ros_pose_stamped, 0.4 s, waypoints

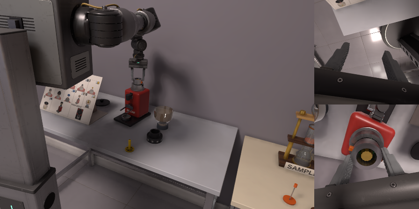R 656 -197 263, 0 0 -100, -25 97 0, 56. L 401 331 346, 0 0 -100, -65 -76 0, 66. Base. Camera -619 -575 703, 89 17 -42, 22 -97 6
right_pose: {position: {x: 0.6565, y: -0.1975, z: 0.2627}, orientation: {x: -0.125, y: 0.992, z: 0.001, w: 0.002}}
right_gripper: {position: 0.0563}
left_pose: {position: {x: 0.4010, y: 0.3307, z: 0.3456}, orientation: {x: 0.938, y: -0.346, z: 0.001, w: 0.002}}
left_gripper: {position: 0.0665}
base: {forward: 0.0000, left: 0.0000, turn_left: 0.000}

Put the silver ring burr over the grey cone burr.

right_pose: {position: {x: 0.6571, y: -0.1976, z: 0.2535}, orientation: {x: -0.129, y: 0.992, z: -0.001, w: 0.000}}
right_gripper: {position: 0.0464}
left_pose: {position: {x: 0.4003, y: 0.3314, z: 0.3455}, orientation: {x: 0.938, y: -0.346, z: 0.001, w: 0.002}}
base: {forward: -0.0001, left: 0.0000, turn_left: 0.000}
